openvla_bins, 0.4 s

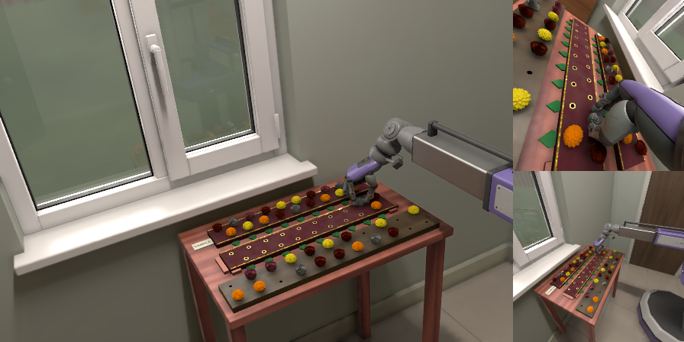R 303 85 1446, 12 88 46, -99 6 13, 20, tips 14 28 122, 24 62 123, 6 64 123, -8 29 64, -17 31 56. Camera 804, -12 -88 -46

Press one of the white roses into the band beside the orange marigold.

128 131 129 128 128 128 13 129 134 125 127 124 127 128 125 127 128 128 128 128 128 128
